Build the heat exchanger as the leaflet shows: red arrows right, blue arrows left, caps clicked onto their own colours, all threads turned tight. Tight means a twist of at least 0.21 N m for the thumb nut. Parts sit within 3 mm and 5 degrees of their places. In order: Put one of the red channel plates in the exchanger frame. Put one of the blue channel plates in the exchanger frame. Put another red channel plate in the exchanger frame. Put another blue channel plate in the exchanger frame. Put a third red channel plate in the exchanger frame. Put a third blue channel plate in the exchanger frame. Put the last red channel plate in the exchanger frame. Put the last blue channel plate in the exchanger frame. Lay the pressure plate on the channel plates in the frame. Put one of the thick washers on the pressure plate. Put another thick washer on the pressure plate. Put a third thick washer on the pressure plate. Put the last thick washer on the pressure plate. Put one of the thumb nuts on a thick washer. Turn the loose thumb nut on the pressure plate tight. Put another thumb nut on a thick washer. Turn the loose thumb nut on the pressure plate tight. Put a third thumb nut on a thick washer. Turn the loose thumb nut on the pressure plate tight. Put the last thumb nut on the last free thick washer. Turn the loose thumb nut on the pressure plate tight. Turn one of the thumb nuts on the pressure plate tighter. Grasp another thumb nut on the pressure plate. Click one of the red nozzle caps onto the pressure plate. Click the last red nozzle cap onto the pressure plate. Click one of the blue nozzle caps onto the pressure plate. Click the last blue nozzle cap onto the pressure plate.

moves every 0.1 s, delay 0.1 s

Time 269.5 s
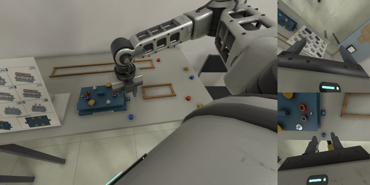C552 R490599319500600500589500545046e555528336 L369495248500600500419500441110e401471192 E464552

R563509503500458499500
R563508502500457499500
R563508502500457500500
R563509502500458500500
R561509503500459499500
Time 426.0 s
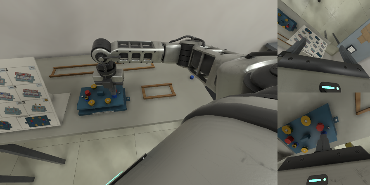C552 R469605328500600500600500497000e541554332 L369495248500600500419500441110e402471192 E464552

R500511500
R500513500
R500513500
hold
R500513500499500499500
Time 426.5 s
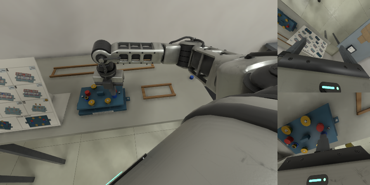C552 R468605329499600500600501497000e540554332 L369495248500600500419500441110e401471192 E464552

hold
hold
R500509500
R500505500
R500501500
R500497500500500500529
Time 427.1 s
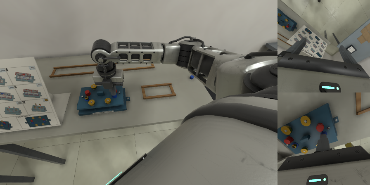C552 R468605328500600500600500497000e540554332 L369495248500600500419500441110e401471192 E464552

hold
R500498500
hold
hold
R500503500
R500506500
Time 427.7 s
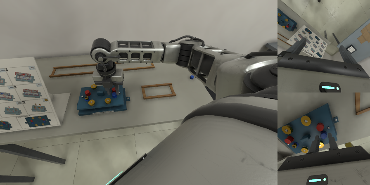C552 R469604328500600500600500497029e540554332 L369494248500600500419500441110e402471192 E464552

R500508500
R500508500
hold
hold
hold
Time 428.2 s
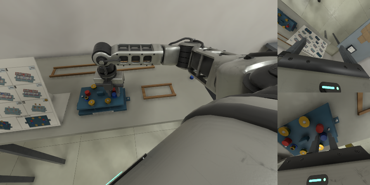C552 R469608328500600500600500497029e540555331 L369495248500600500419500441110e402471192 E464552

R500500500500500500471
hold
hold
hold
R500500500
R500498500
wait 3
R500500500
hold
hold
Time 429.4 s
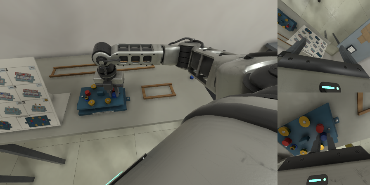C552 R469607328500600500600500497021e540555331 L369495248500600500419500441110e402471192 E464552

hold
R500500500500500500510
R500500500500500500508
hold
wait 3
R500494500
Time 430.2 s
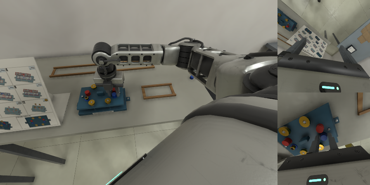C552 R469607328500600500600500498029e540555331 L369495248500600500419500441110e402471192 E464552

R500488500
R501479500
R504474501
R513475506500498500500
R525481510500496500511
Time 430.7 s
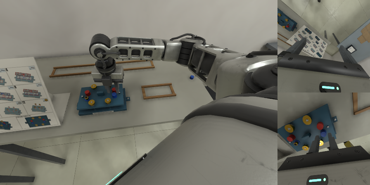C552 R469599328500600500600500498029e541552333 L369495248500600500419500441110e402471192 E464552

R538491516500494500500
R549501520500493500500
R555507522500493500500
R557509523500492500500
R558509524500491500500
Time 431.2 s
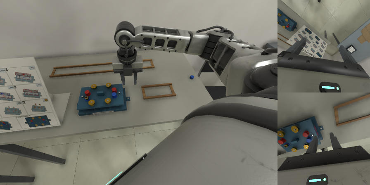C552 R490596337500600500600500508040e562547331 L369495248500600500419500441110e402471192 E464552

R558509524500492500500
R557509523500492500500
R558509523500492500500
R558509524500491500500
R558509524500491499500
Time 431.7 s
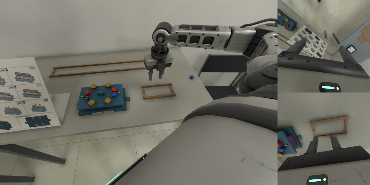C552 R521601350499600500597501523040e587537321 L369495248500600500419500441110e402471192 E464552

R557509524500492499500
R557509523500492500500
R558509523500491500500
R558509523500491500500
R556510523500492500500
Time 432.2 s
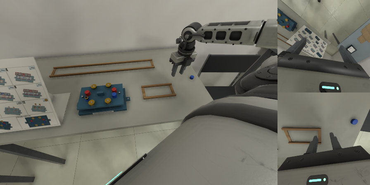C552 R552606363500600500592500538040e598528312 L369495248500600500419500441110e402471192 E464552

R553510522500492500500
R544510518501493500500
R532511513501495500500
R518509508
R508506504500498499500
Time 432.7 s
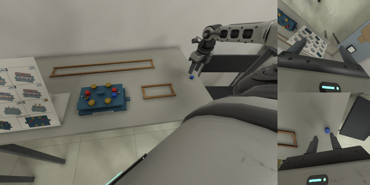C552 R578611373499600500587501549040e599527310 L369495248500600500419500441110e401471192 E464552

R502504501
hold
hold
hold
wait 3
R500503500
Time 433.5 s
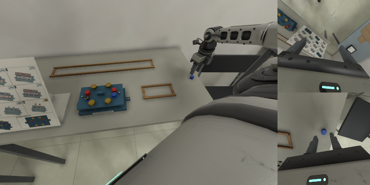C552 R580613374500600500586500551040e598528311 L369495248500600500419500441110e402471192 E464552

R500507500
R500514500
R500518501
R500519500
R500516500500501500500
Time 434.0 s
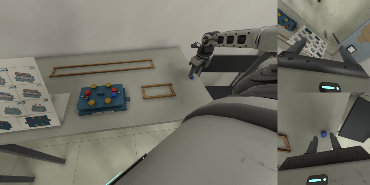C552 R580619374500600500586500551040e597531312 L369495248500600500419500441110e402471192 E464552

R500510500
R500505500
R500502500
R500501500
hold
